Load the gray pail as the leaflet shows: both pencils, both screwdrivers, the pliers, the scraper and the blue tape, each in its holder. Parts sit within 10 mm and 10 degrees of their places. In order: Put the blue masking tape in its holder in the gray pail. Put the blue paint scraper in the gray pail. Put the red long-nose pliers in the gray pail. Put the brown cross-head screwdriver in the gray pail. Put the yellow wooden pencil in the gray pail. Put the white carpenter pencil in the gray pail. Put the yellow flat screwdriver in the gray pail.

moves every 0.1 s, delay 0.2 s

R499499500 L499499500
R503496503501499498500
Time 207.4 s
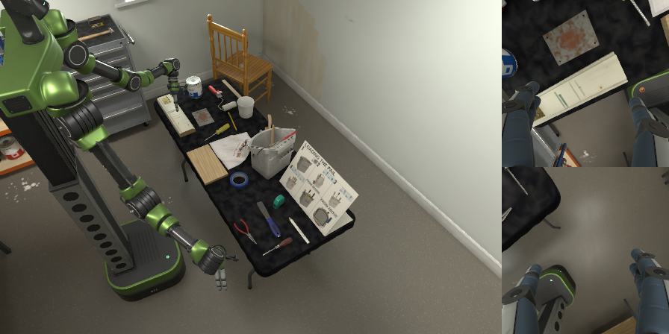C550 R471841392511599496500496400126t500425646i512574647m488574647e398765427 L385841671509599508493508401126t500575645i512426647m488426647e340760612

R509492508502497495500
R517485515503494491500
R523480521504491487500
R527475526504489484500
R528471529505488482500
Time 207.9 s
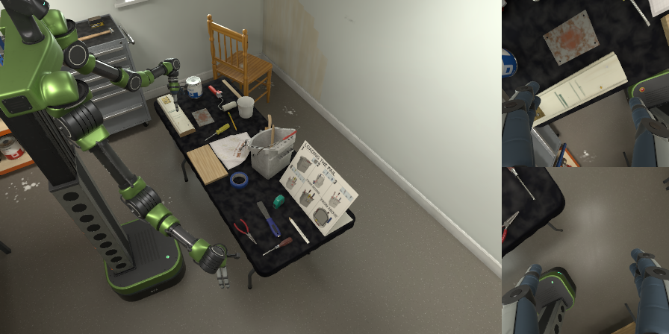C550 R475838395517598499505498400126t500425646i512574647m488574647e397765429 L385841671509599508493508401126t500575645i512426647m488426647e340759612

R528468531505487482500
R526466532505487481500
R525465533505487481500
R522465533505488481500
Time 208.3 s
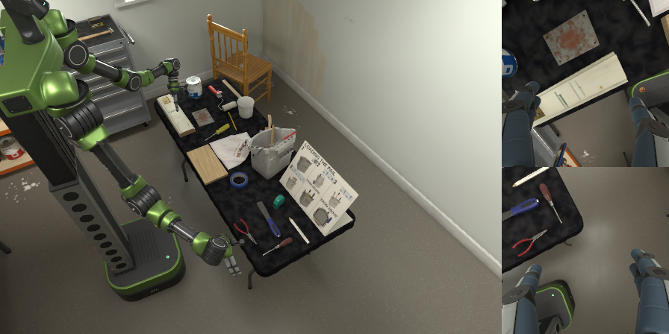C550 R485828406536593508519501402126t500425646i512574647m488574647e397767432 L385841671509599508493508401126t500575645i512426647m488426647e340759612

R519467531505488483500
R515470527505490485500
R511475522504491488500
R507481516503494491500
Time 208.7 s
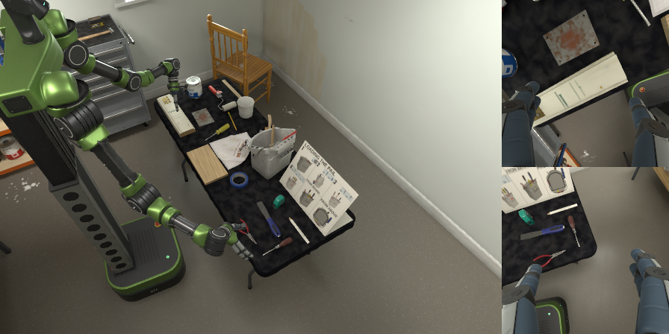C550 R494816417553582519533501406126t500425646i512574647m488574647e396768435 L385841671509599508493508401126t500575645i512426647m488426647e340759612

R504488510502496494500
R501494505501498497500
hold
hold
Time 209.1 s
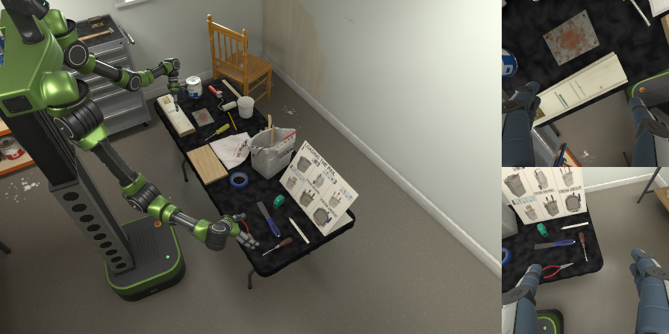C550 R497810423560576526540500408126t500425646i512574647m488574647e395769436 L385841671509599508493508401126t500575645i512426647m488426647e340759612

hold
hold
hold
R498499500
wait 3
R498499511499502500500 L506495505502499497500
R496500523498503500500 L514490512505498494500
R493499539496505500500 L524482521508497490500
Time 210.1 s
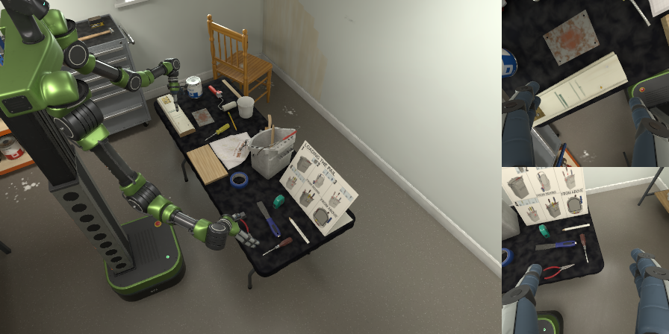C550 R496809423560576526540500408126t500425646i512574647m488574647e395769436 L385841671509599508493508401126t500575645i512426647m488426647e340759612

R490497548495506500500 L530477526509497488500
R486493557496506500500 L534471530511497486500
R483491561497505500500 L536468531511496485500
R480489562498504501500 L537464531512496485500
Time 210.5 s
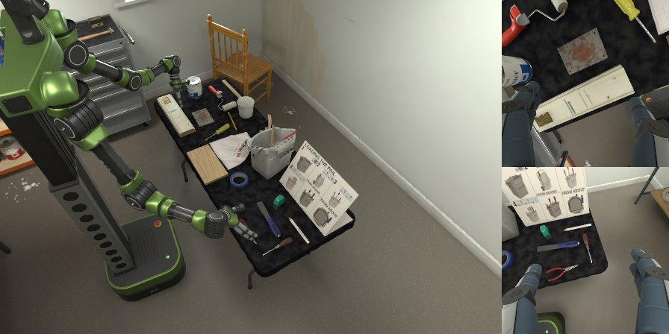C550 R494809436561577519535496406126t500425646i512574647m488574647e386775446 L394835679519597517498517402126t500575645i512426647m488426647e342758614

R480488561498503501500 L537461530512495484500
R481487561499503501500 L536459529512495484500
R483488561 L534457528511495484500
R484488562501501501500 L533455528511496484500
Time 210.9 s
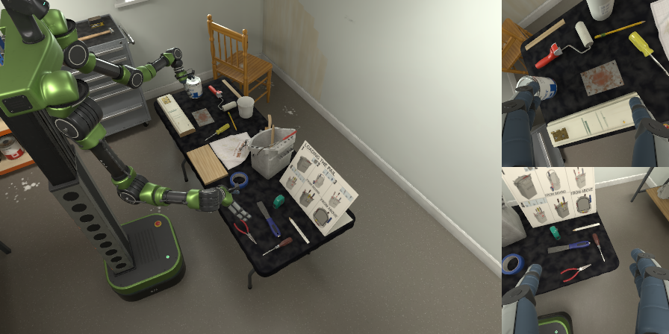C550 R488806458561578513530493405126t500425646i512574647m488574647e376779454 L407823690534589531507531405126t500575645i512426647m488426647e343756615

R486489562502500501500 L531454526511496484500
R488490563502499501500 L529453525510496485500
R490491563503498501500 L527453523510495485500
R492492563503498501500 L524456519509496487500
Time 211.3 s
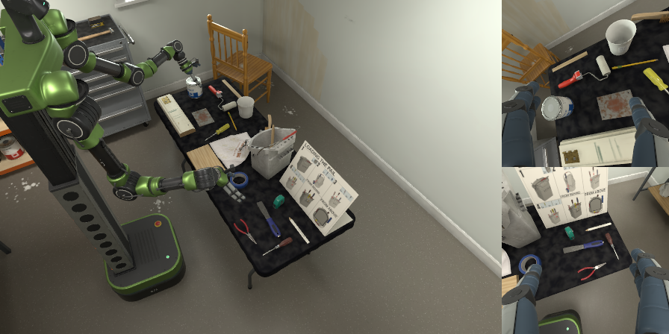C550 R483802479560579512528494404126t500425646i512574647m488574647e370780459 L419807700548576544519540410126t500575645i512426647m488426647e345754617

R493492563503498501500 L519463515507496488500
R494492563503497501500 L514470511506498491500
R494492563503497501500 L510478507504498493500
R493491563503496501500 L505486504
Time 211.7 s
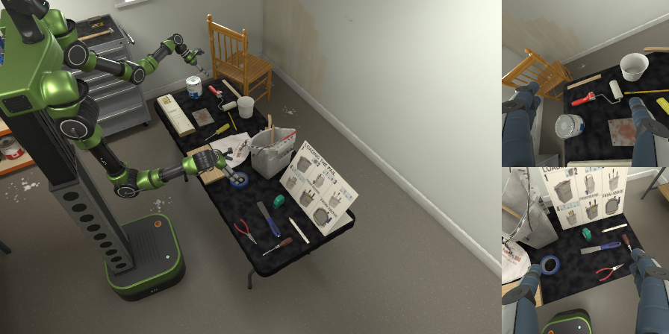C550 R480799502559579515530496405126t500425646i512574647m488574647e371780462 L427793708556563553530545416126t500575645i512426647m488426647e346752618

R493489563503496501500
R492487561502496502500
R492484558502496502500
R492482551501496502500
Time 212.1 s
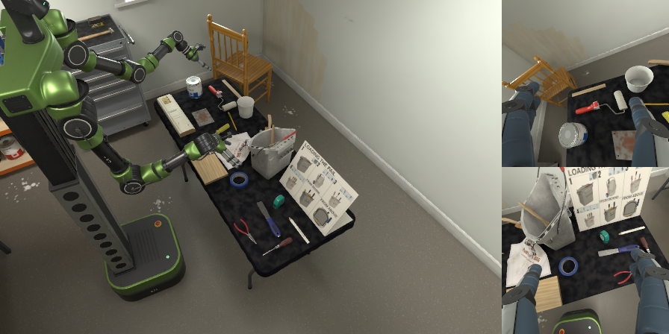C550 R478796524557580520534499406126t500425646i512574647m488574647e376778467 L430788710558559556533546417126t500575645i512426647m488426647e346751619

R493481543500495502500
R495482531499496502500
R497485521499497502500
R498491510
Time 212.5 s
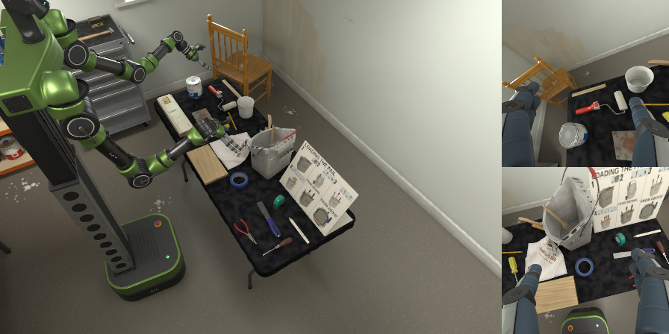C550 R475790542554581523538501408126t500425646i512574647m488574647e382776474 L430789710558559556533546417126t500575645i512426647m488426647e346752619

hold
hold
hold
hold
